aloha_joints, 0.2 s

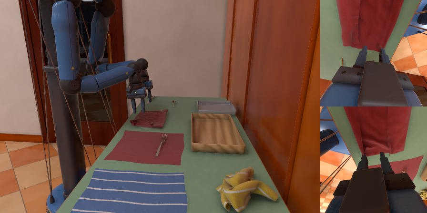R joints -44 -10 113 -4 -99 -48, 313 -13 84, 9 0 -100, 100 1 9, 38. L joints -7 -23 124 -1 -95 -83, 312 192 84, 10 0 -100, -100 -1 -10, 38. Torso joints 728. Base. Camera 597 -1183 468, -14 95 -29, 99 14 -1
[-0.114, -0.402, 2.158, -0.012, -1.658, -1.447, 0.40, -0.762, -0.169, 1.974, -0.066, -1.736, -0.835, 0.40, 0.728, 0.000, 0.000, 0.000]

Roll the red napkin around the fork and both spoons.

[-0.119, -0.394, 2.155, -0.011, -1.691, -1.442, 0.40, -0.758, -0.159, 1.967, -0.049, -1.757, -0.836, 0.40, 0.728, 0.000, 0.000, 0.000]
